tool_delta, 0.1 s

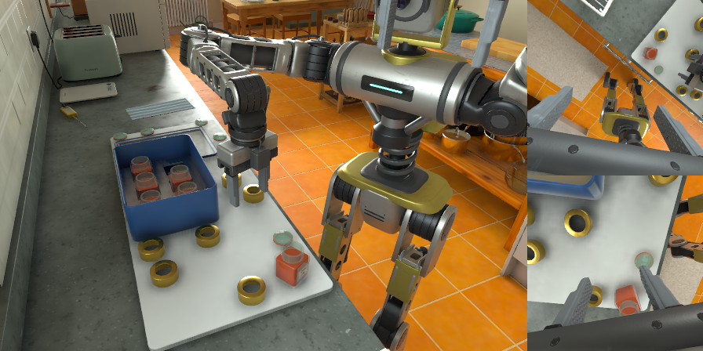R -32 459 645, -1 100 0, 75 0 67, 65. L 206 134 499, 0 100 0, -74 0 67, 110. Base. Camera 615, 0 54 84, 100 1 0

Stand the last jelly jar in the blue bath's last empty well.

R446501511500500493500 L500500500500500500500
